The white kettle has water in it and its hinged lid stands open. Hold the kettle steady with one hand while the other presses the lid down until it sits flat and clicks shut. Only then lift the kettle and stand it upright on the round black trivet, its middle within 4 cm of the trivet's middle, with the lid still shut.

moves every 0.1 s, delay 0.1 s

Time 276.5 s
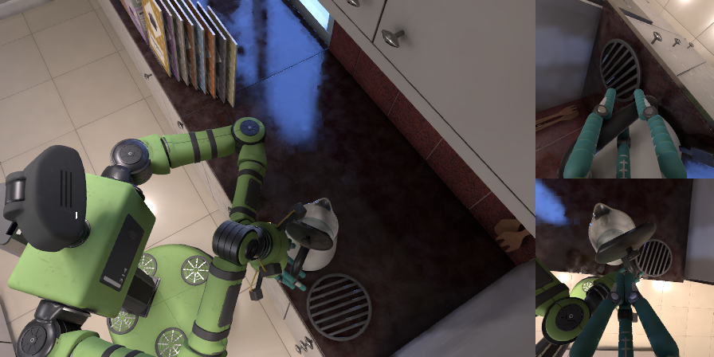C565 R512719311544586523586466462002e462702241 L521766299564569466423560476033e487733388

R510507522499500500500
R514508529
R516509534
R518512536
R517517537
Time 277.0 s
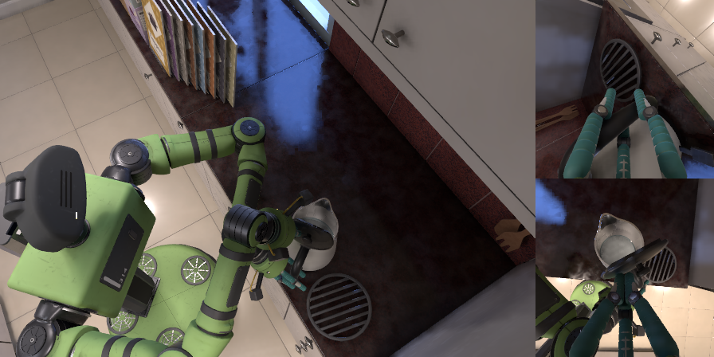C565 R518722322544587522586466463002e464702253 L521766299564569466423560475033e487733388

R516523534
R513528530
R510529522
R507527514
R504523507
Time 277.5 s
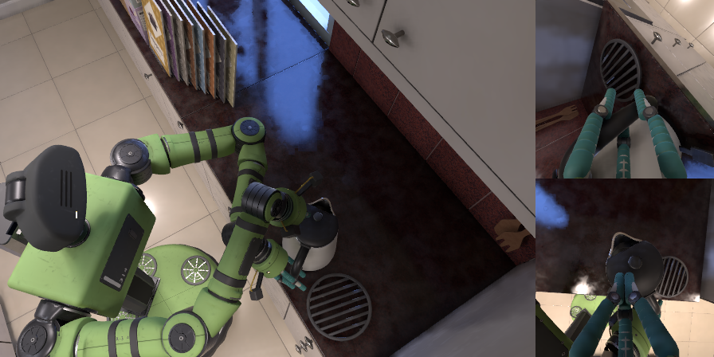C565 R524733335544587522586466463002e465706265 L521766299564569466423559475032e487733388

R501519503
R499513501
R499508500
R499506499
R499503498
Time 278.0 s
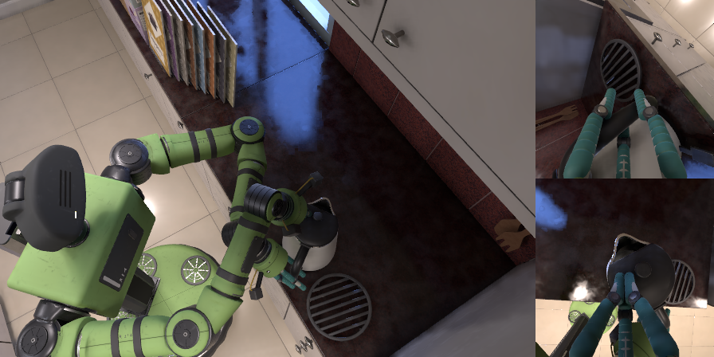C565 R524737336546586523586465462002e465708265 L520766300564568465424559475033e487733389

R498493498
R497480498
R494463497
R491451496
R489451494
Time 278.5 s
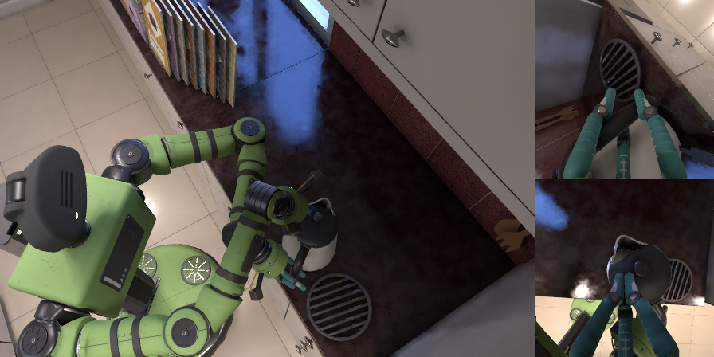C565 R523730336544587523586466463002e464703266 L521766299564569466423559475033e487733388

R490458494
R493473496
R496486497
R498495499
hold
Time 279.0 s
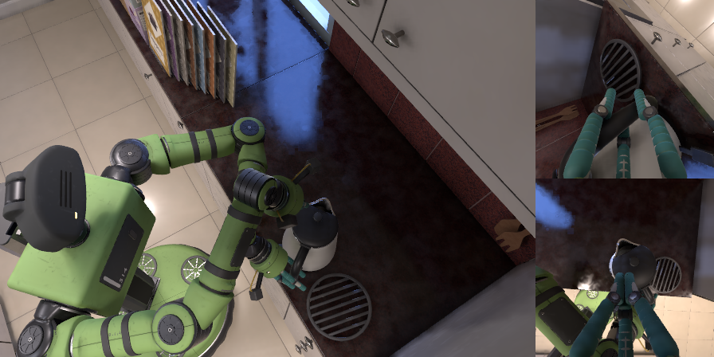C565 R520717334544587523586466463002e462696267 L521766299564569466423559475033e487733388

R500499499
hold
hold
hold
R496496500 L500497500
R492492500500500500511 L500494500
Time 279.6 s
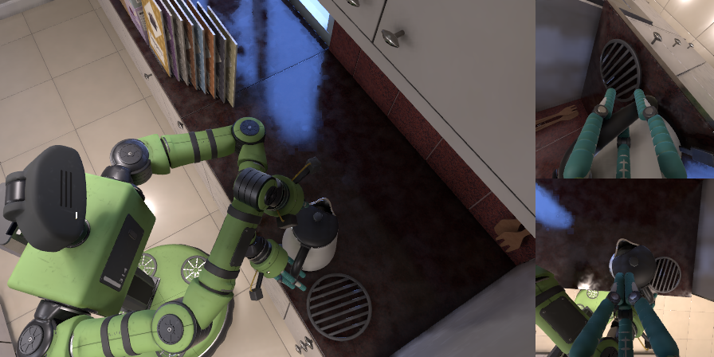C565 R520716334544587522586466463002e462696267 L521766299564569466423559475033e487733388

R485484501 L500487499502499498500
R479476502500500500534 L500480498503500497500
R470466503 L502472494504501496500
R462459504500500500540 L503467490507502495500
R457454505e483467500 L504464481508504495500
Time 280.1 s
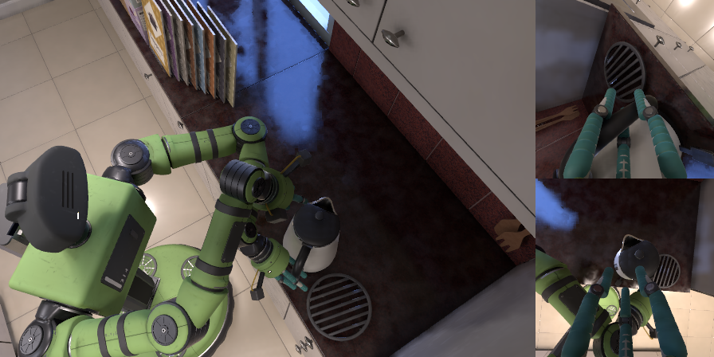C565 R512706335544587522586466462049e459690267 L522760298564568464423559475032e488731387

R456453505500500500540e477461500 L507467472509506495500
R458454504e473458501 L511474460508508495500
R460456503500500500528e473462503 L514481452507510495500
R466462503e476470504 L515489447505511496500
R472470503e480477504 L516495447504511497500
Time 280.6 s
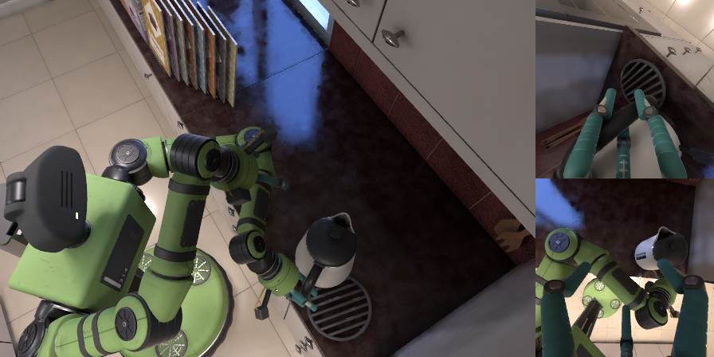C565 R495687337545587523586465462102e449674267 L527752281561568460422562487032e492725373

R481480503e484483504 L515499451504510497500
R487488502e489488502 L513502457504509496500
R493494501 L509503468504507496500
L506502478504505496500
L503500488
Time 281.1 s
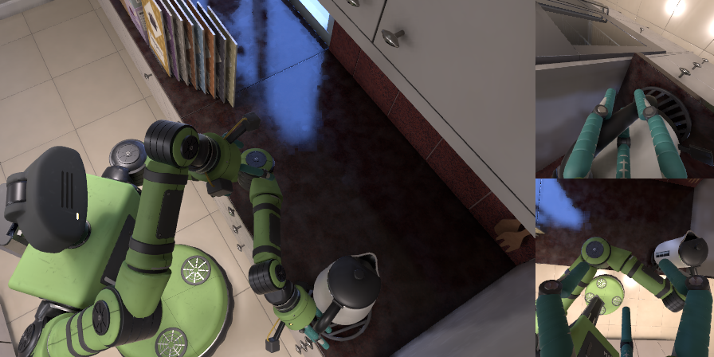C565 R490682337544587523586466462102e444669268 L533754263555569453421561496033e492726359

L501498495
hold
L498496501
L497496501504500495500
hold
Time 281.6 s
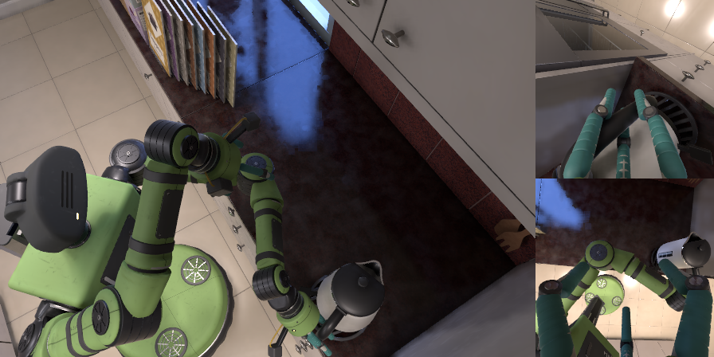C565 R490681337544587523586466462102e445669268 L534755262555569452421561497033e492726357

hold
L498495502505500496500
hold
hold
hold
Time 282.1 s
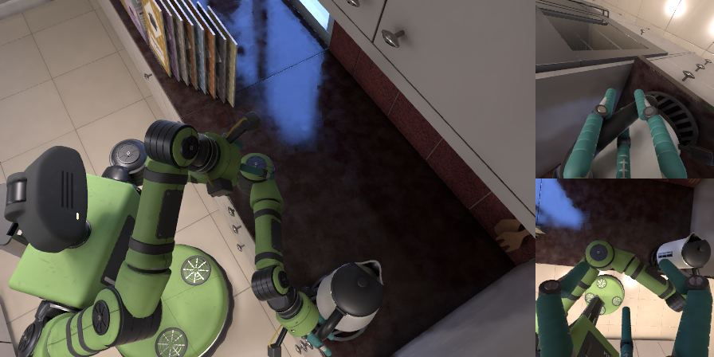C565 R490682337544587523586466462102e445669268 L534755262556568453422562497033e492726357

hold
hold
R496498502 L497494501
L496494502
hold
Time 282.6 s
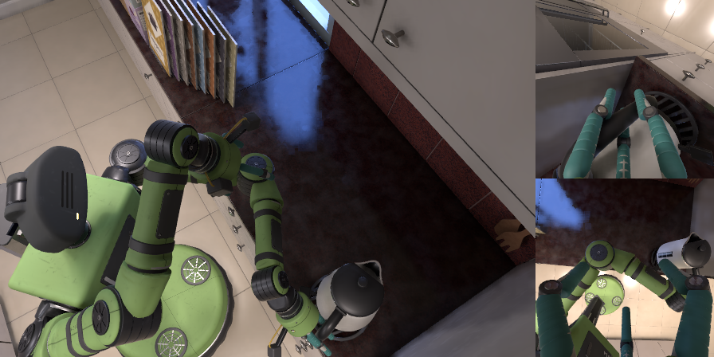C565 R490681337544587523586466462102e444669268 L534754262556568453422562497033e492726357

hold
hold
hold
L498498501503500496500
L498501501502500497500
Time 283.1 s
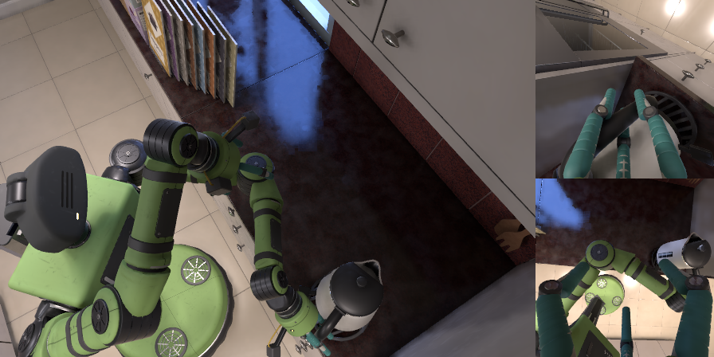C565 R490681337544587523586466462102e444669269 L533754262556568453422562497033e492726358

L498506501501500499500
L498510501500500500500
L498511501
L497510501503500497500
L497507501506500496500
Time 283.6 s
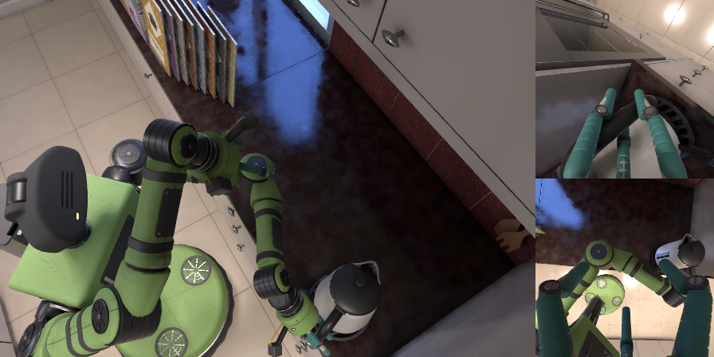C565 R490681338544587523586466462102e444669269 L533760262554568450420559494033e492730359

L497504501506500495500
L498500501506500495500
hold
hold
L498496502
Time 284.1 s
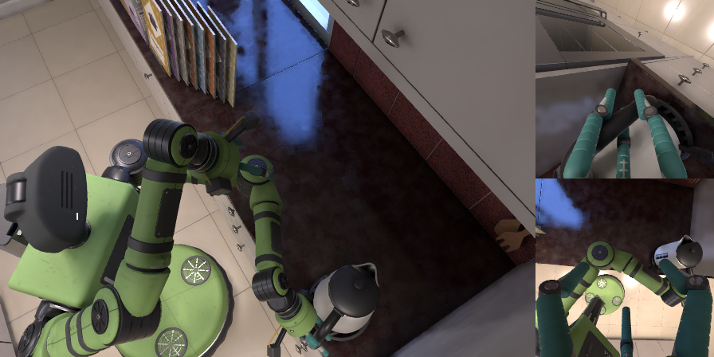C565 R490681337544587523586466462102e444669269 L533762262554568451420560496033e492731358

hold
hold
L499499501500500500510
hold
L497504501500500501517
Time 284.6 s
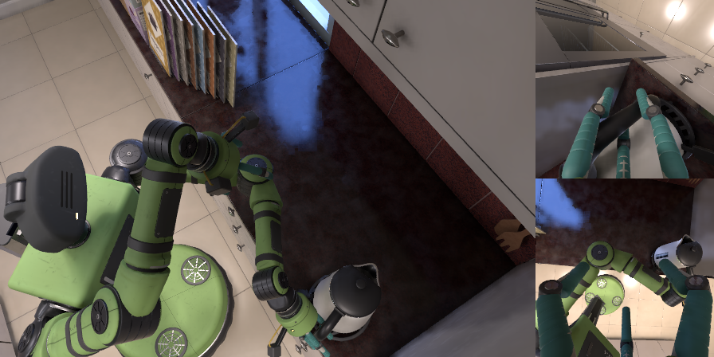C565 R489681338545587523586466462102e444668269 L533760262554568450421561495043e492731359

hold
L498503499501500500523
L497501500
L491497503
L486493507
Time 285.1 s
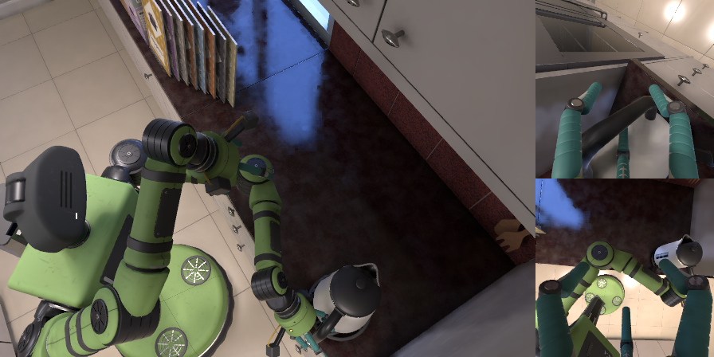C565 R489681337544587523586466462102e444669269 L532761262554568451421561496076e492731359

L480488514
L474483520
R500500500 L469477526500500500503
L464473530
L463471531500500500526
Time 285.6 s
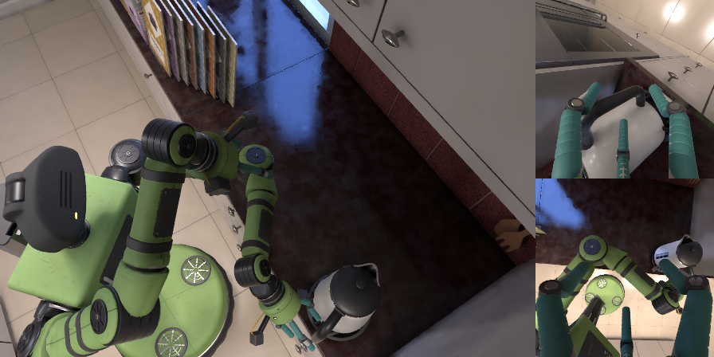C565 R489681338544587523586466463102e444669268 L521754270555568451421561496079e492728367

L466473529
L473478524e499482518
L481485517501500501500e499488513
L489491510e499490505
hold
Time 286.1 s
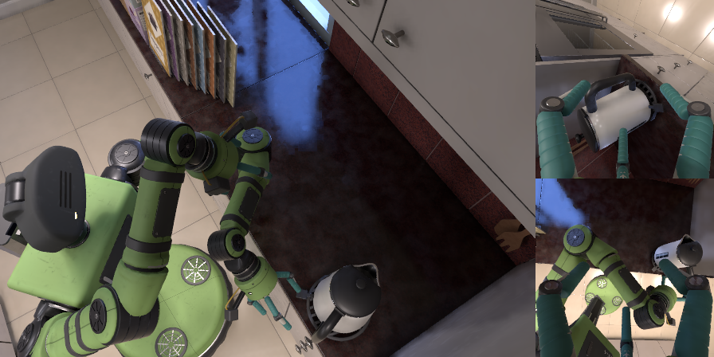C565 R489681338544587523586466462102e444669269 L510745280555568451421561496102e492722374

hold
hold
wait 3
L501501499
hold
hold
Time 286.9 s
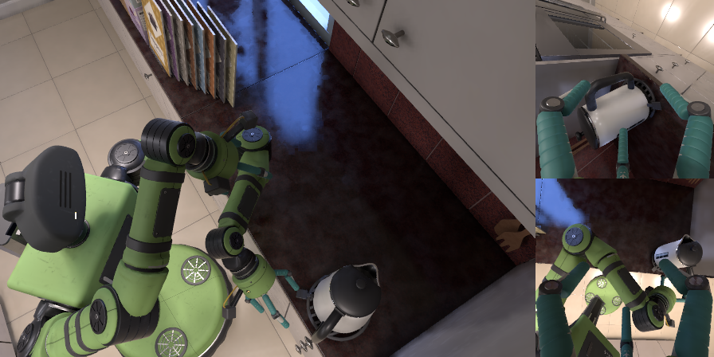C565 R489681338544587523586466462102e444669268 L509745280554568451421561496102e492722374

hold
hold
hold
hold
hold
